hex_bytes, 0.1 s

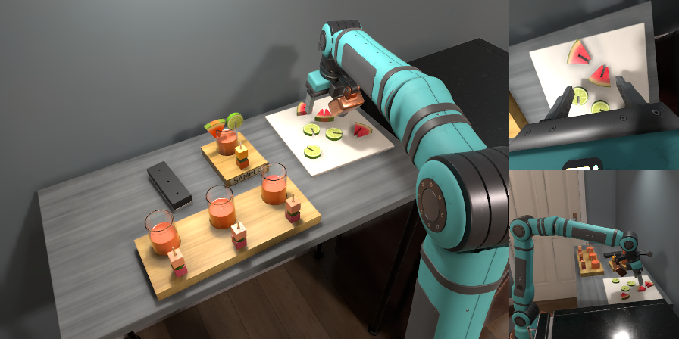R 155 677 934, -10 97 23, 91 -1 42, 77. Base. Camera 1625, -3 70 71, 100 5 0

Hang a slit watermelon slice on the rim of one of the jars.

8007FF8007F07FB8164D7800800800
